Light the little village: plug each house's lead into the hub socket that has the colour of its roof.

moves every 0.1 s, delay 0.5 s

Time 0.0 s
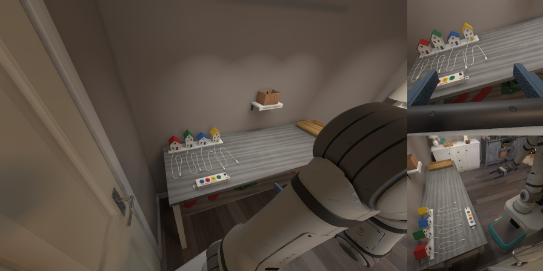C533 R586619343479524595597516518110e550527282

hold
B501500496
B504500485
B509500467
B513500448
R501500500 B517500430
B520500414
B522500401
B522501394
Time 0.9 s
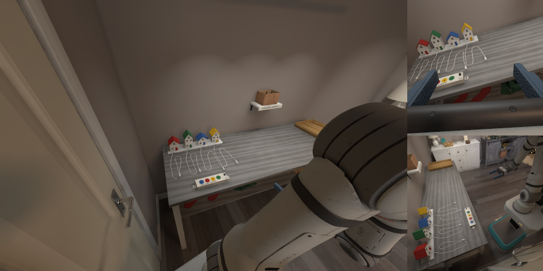C533 R586619343479524595597516518110e549527282

R500500498 B521502389
R501500498500501500500 B520501389
R501501502 B517502397
B513503410
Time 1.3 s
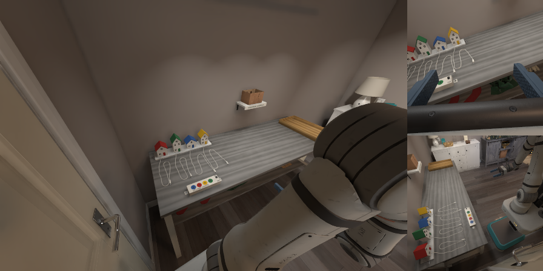C533 R586620343479524595597516518110e550527281

B510502428
B505503448
R499499499
hold
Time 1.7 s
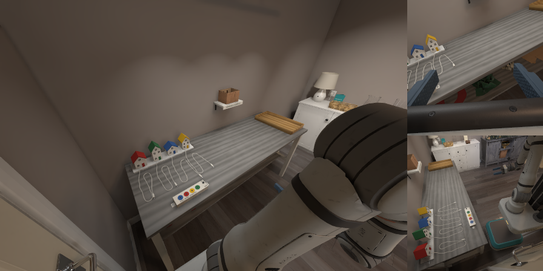C533 R586620343479524595597516517110e549527281

R500501503500499500500
hold
R499500500
hold
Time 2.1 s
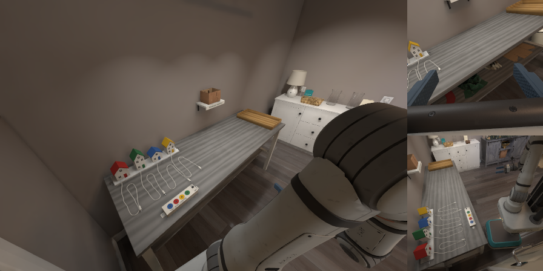C533 R586619343479524595597516517110e550527283

hold
hold
R487505503499496501500 B500500500
R473510506499492503496
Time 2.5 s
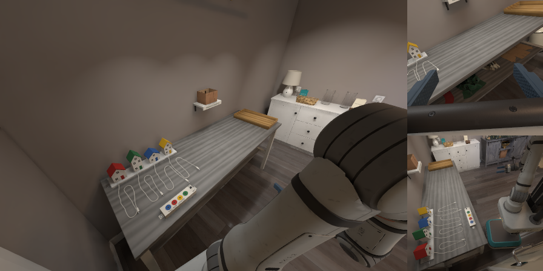C533 R586619343479523595597516518110e550527282

R460514510499486504500
R456515510499483504494
R455516510498481503500
R457515509498480502497
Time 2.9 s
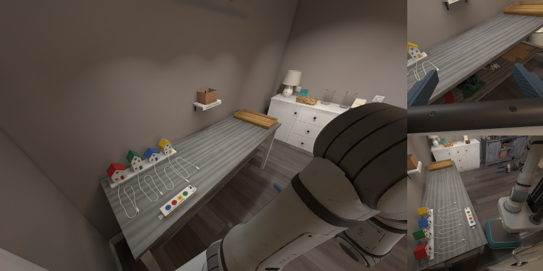C533 R584620344477524594597517520110e550527283

R460513508499480502500
R464512508500480501500
R465511508500480501500
R467510507500480500496
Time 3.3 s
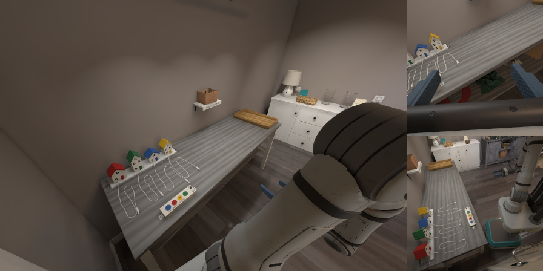C533 R567626348456524586589522540104e554529287

R469510507501480499500
R471510507501480499500
R472509506501480499500
R473509506502480499496
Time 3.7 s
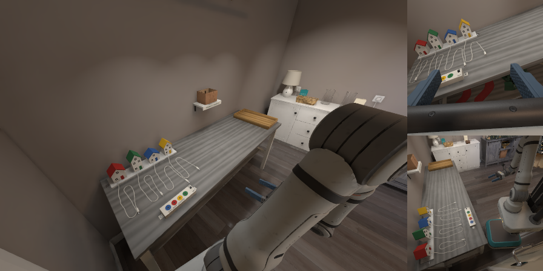C533 R551632351433524570574524563101e558532296

R474508505502480498500
R475508506502481498500
R475508506503481498500
R476508505503481498495
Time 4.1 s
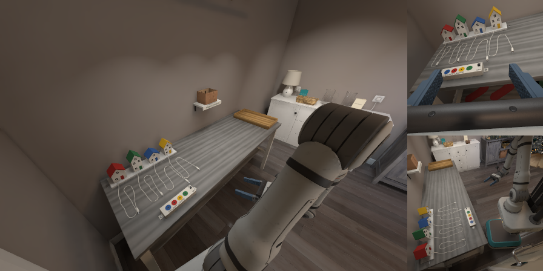C533 R539636354416524548553522582097e560536306

R477508505503481498500
R477507505504481498500
R477507506504481497500
R477507506504481497496
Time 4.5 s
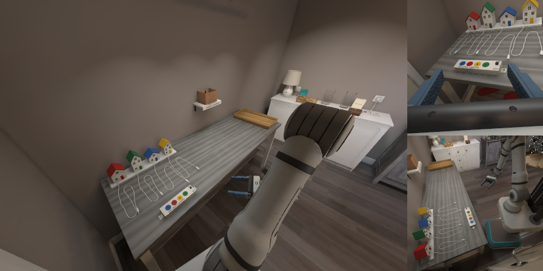C533 R528639357406525524529518594093e558539318

R477508505504481498500
R478508505505481498500
R478507505505481498500
R478507505505481498496
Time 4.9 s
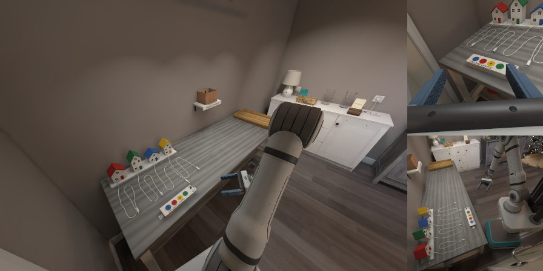C533 R518642359404528499502512599088e552542327

R478507505505481498500
R478508505505481499500
R477507505505481499500
R477508506505481499495
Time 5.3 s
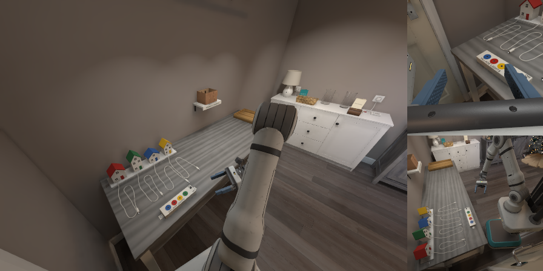C533 R509645361409532475475506597084e544545336

R478508506505481498500
R478508505506481499500
R477507505506481499500
R477507505506482499496
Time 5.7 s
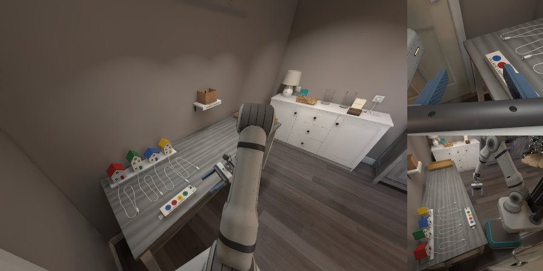C533 R499648363420536453450501587080e535548344

R477508506506482499500
R477509506506481500500
R476509506505481500500
R476508506505481499496
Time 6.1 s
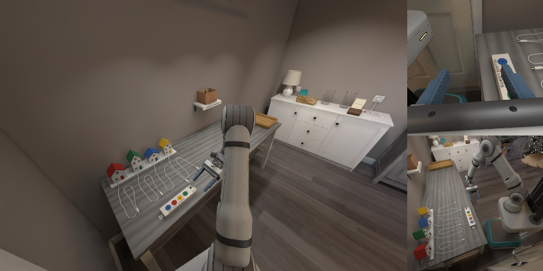C533 R490652365436542436428496569075e523551350

R476508505506481500500
R476508505506481500500
R476509506506482500500
R475510507506482500495
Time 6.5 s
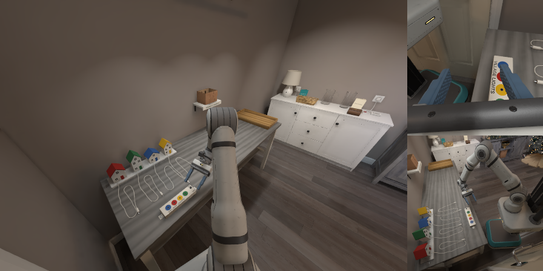C533 R480655367455548425412491547071e511555353

R475510506506481500500
R475510506505481500500
R474510506505481500500
R474510506505481500496
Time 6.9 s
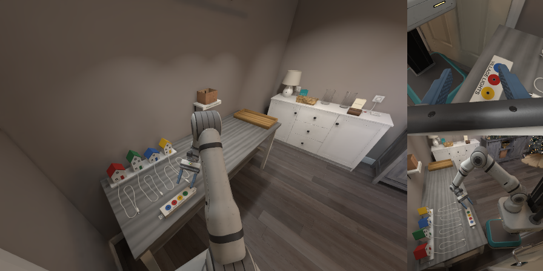C533 R470659370477555420403489521067e499559355

R474511506506481499500
R474511506506481499500
R474512506505481500500
R474512506505481500500
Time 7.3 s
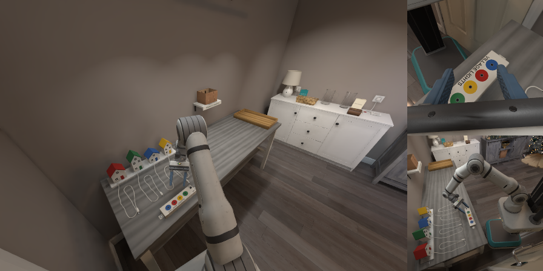C533 R459663372499561421401489493062e486565355

R475513506505481499500
R475514506505481498497
R477515506504482498500
R480516505504483498500
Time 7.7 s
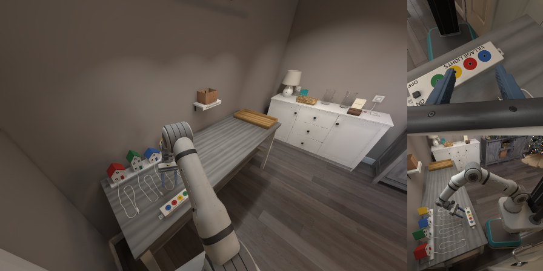C533 R449668375520567429407491465058e474571354

R487514503503486498500
R493511501501490498500
R497506501500495498500
R499503501500498499500
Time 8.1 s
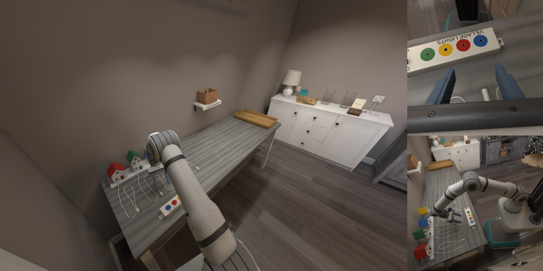C533 R438673377539571441419496441058e462579351

R500500500
hold
hold
hold
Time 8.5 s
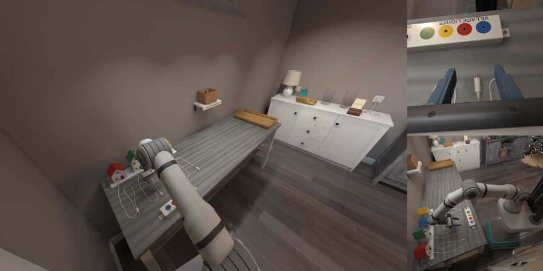C533 R434678378550570449429500430055e456585350

R499510501500500500464
R497520502
R497526501
R498524501501501501500
R500521500
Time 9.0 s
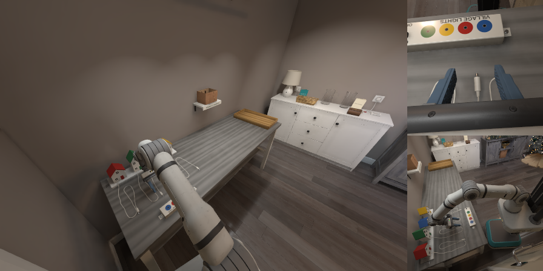C533 R434678378550570450429500429055e456585350

R500517501
R500511500
hold
R500501499
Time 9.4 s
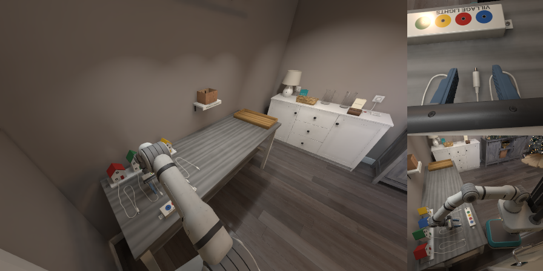C533 R434686378550570450429500429040e454592351

R500501499500500500481
hold
hold
hold
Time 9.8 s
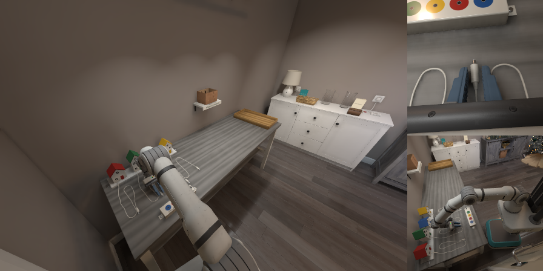C533 R433692379549571450429500430019e454595352

hold
hold
hold
hold
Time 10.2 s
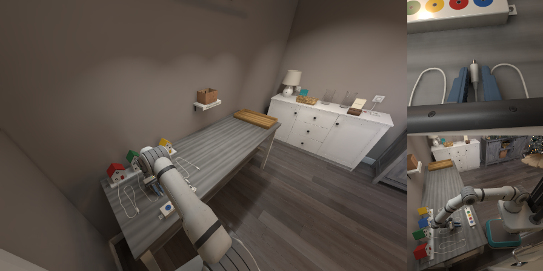C533 R433692379549571450429500430012e454595352

R502492501503498501500
R504482501507496503500
R506473501512494505500
R509472501514492507500
R510475502515491508500
R511478502515491508500
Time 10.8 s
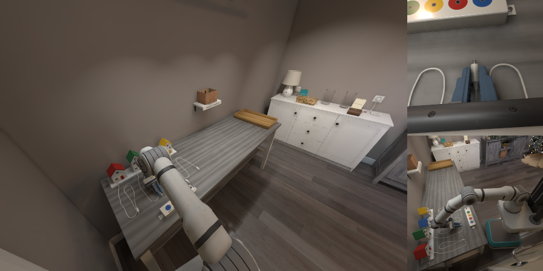C533 R433692379549571450429500430011e454594352

R512481501515491509500
R513483501514490509500
R514485502513490510500
R514487502513490511500
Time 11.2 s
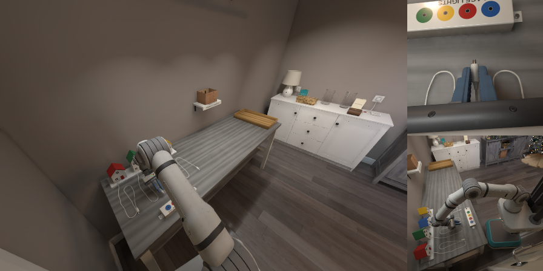C533 R436682379547582467435507424011e458573344

R515489501513490511500
R515491500512490512500
R515493500511491513500
R515494501510491513500
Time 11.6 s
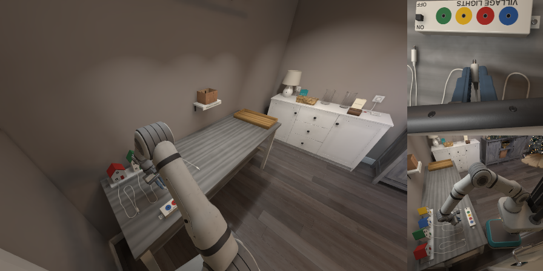C533 R441675380539592491444516419011e466556335

R515495500510491514500
R515497499509491515500
R516499498508492516500
R516501498507493516500
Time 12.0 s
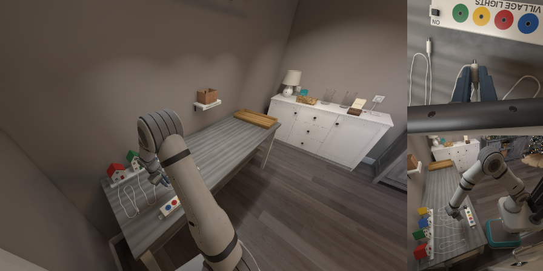C533 R447671380523597513453522415011e476543326

R516503497506494517500
R516504497505495518500
R516506497503497519500
R516508496502498520500
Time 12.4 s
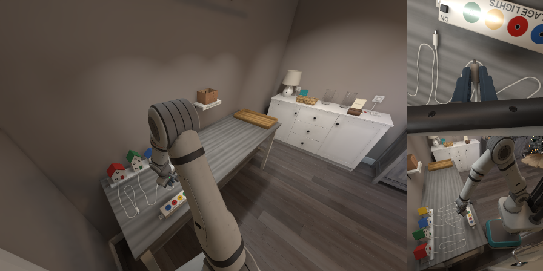C533 R454669380500596528459525413011e487536322

R515510494500499520500
R514510494499500520500
R513511494498501519500
R513511493498502517500
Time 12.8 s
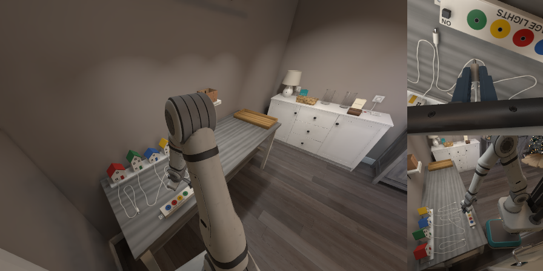C533 R461670380475590535460523411011e495534323

R511509494498503514500
R508506495498502510500
R504504498499501505500
hold
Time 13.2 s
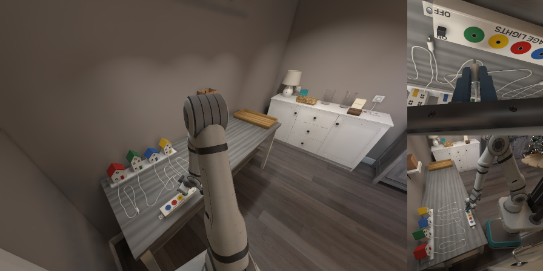C533 R467674377451580535455511411011e504539334

hold
R500499500500500500500
hold
R500500500
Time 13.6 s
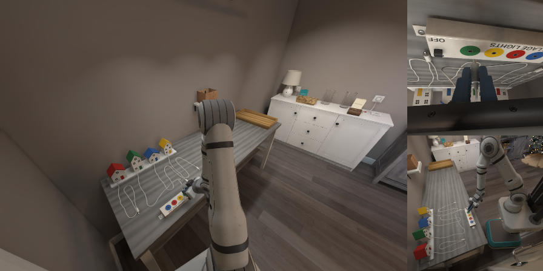C533 R471678375438571534452500412011e510545343

R501502502
R502504505
R502504504500500501500
R501505502
R500505500
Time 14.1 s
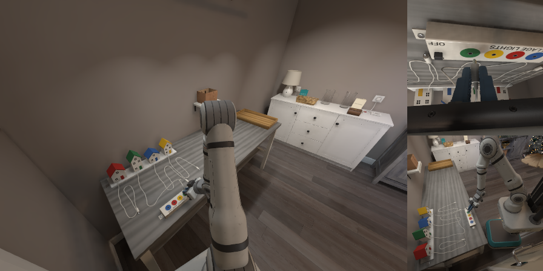C533 R471678375438570534452500413011e510545343

R500507500
R500508499
R500509499
R500511499
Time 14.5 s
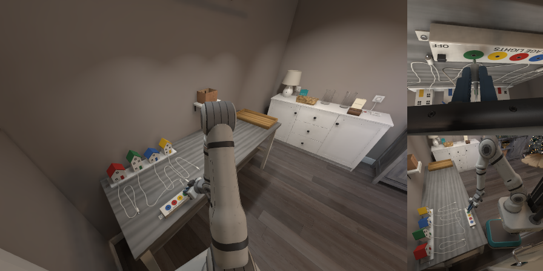C533 R472679377437570534452500412011e510547345

R500513500
R500512500
hold
hold
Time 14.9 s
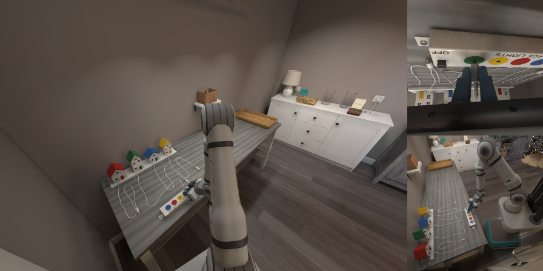C533 R472682377437569535452500413011e510549348

R500505500
R500502500
R500501500
R500500500499500498513
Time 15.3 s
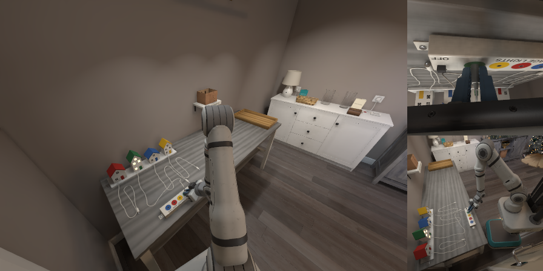C533 R472683377436568536452500412011e510551350

hold
hold
hold
hold
hold
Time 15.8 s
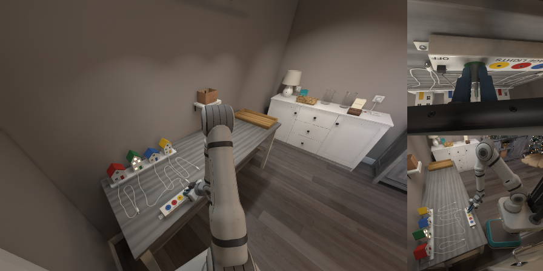C533 R472683377437569535452500413011e510550349

R500499499500500499500
R502496498500501496500
R505492497499502491500
R506486497499503486500
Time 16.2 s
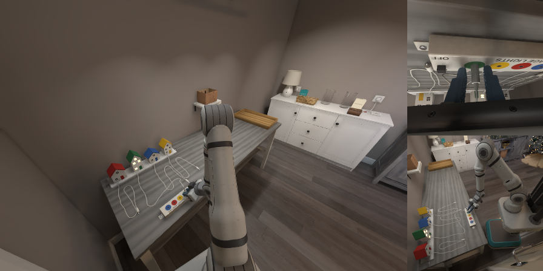C533 R472683377438570535452500412024e510550348

R506483497498504482500
R504480496498505481500
R502479496497506480500
R498478496496507481500
R494477496496507481500
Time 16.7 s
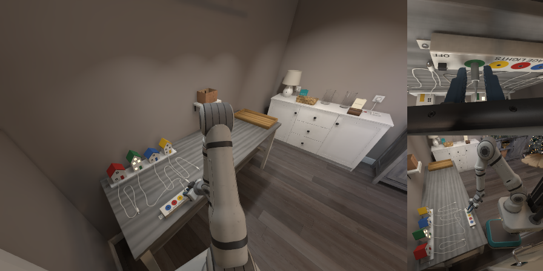C533 R473681376444575535450503413024e507544341

R488479495494508482500
R483481493492508483500
R477484493490509485500
R473486492489509486500
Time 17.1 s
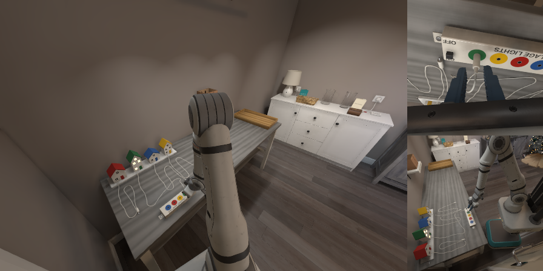C533 R474673374469588535446514417024e502533323

R468490491487509486500
R465493490486509487516
R461497489486508488500
R460500488485508489500
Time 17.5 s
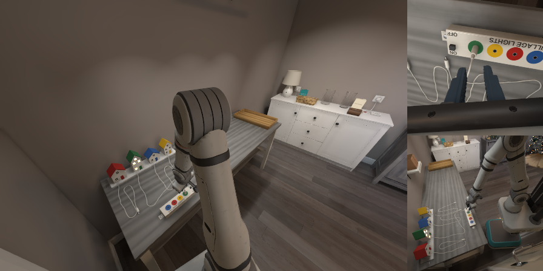C533 R469665372495596528441520422024e496530313

R457503487484508489500
R455507487484507489500
R453511486484506490500
R452514485483506490500
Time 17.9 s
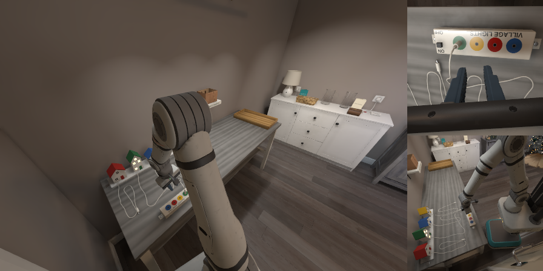C533 R455660368516598509435517426028e484535316

R452518485483505491500
R452523485483505491500
R457528486483504491500
R464531488484504492500
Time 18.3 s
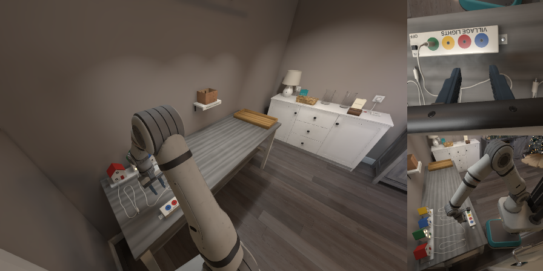C533 R436662362531594486430512430040e467548325

R477528492487504494500
R489521496491504496500
R497511499495502498500
hold
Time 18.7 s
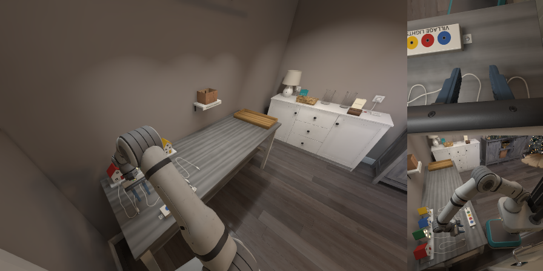C533 R416670356541583461426505433040e449571333

hold
hold
R501500501
hold
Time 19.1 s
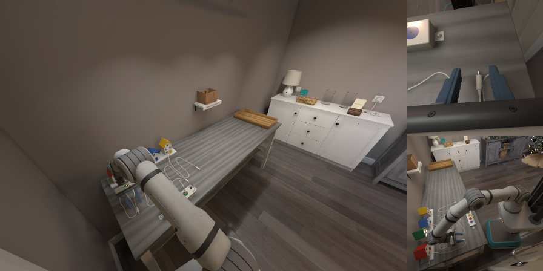C533 R408680353545571446423500436040e443588338

hold
hold
hold
R499508500500501500479
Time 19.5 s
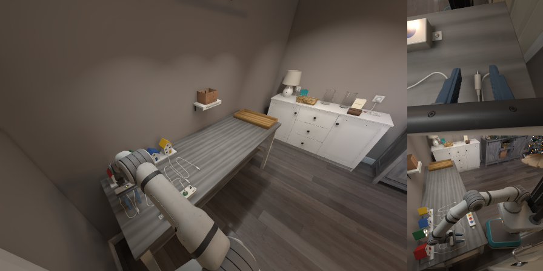C533 R408681353545571446423500436040e443588338

R497516500
R497521500500502500500
R498520500
R499517500
R499513500
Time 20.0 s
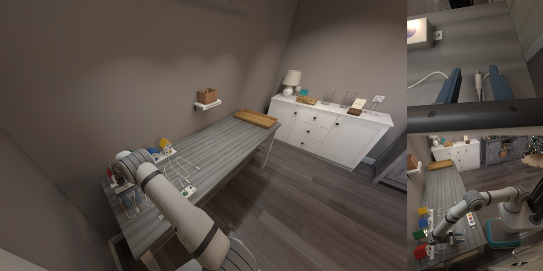C533 R408682353545571446423500436040e442589338

R500508500
R501504500
R500501500
R500501500501500500481
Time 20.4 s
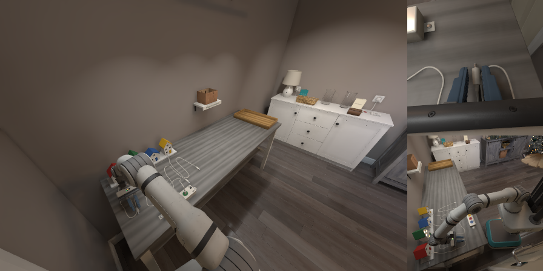C533 R407690353544571445422500437019e441595339

hold
hold
hold
hold
hold
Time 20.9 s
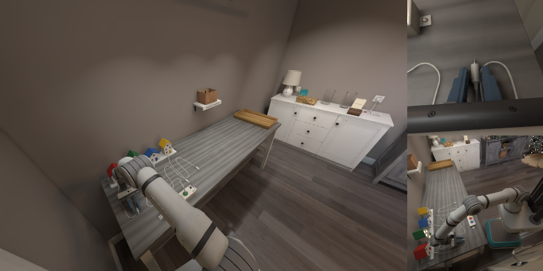C533 R407692353544571445422500437019e441597339

hold
hold
R502492500503498501500
R504484501507496503500
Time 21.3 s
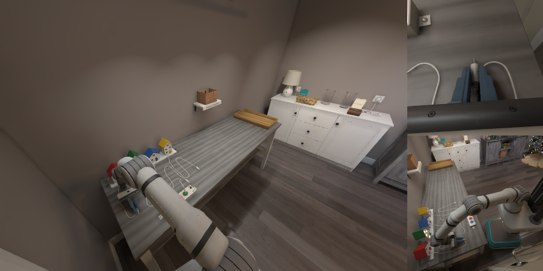C533 R407692353544571445422500437011e441597339

R507476502512494505500
R511474503514492507500
R513475504515491508500
R515479505515490508500
R516482505514489507500
R516484505513489508500
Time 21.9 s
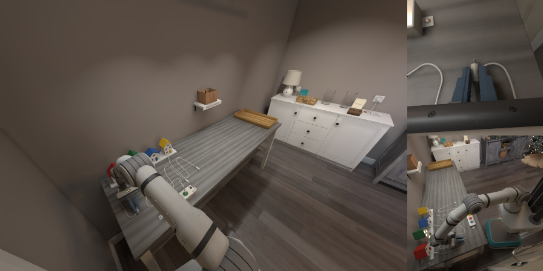C533 R408688354544576451424502435011e442586336

R517486505513488509500
R518487506513488509500
R518489506512488509500
R518490505511488509500
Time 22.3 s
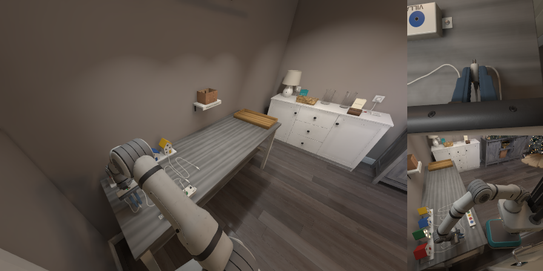C533 R413679355540588474433509427011e449566328

R518491505510487510500
R518492504510487510500
R519494504509487511500
R519496504508487512500
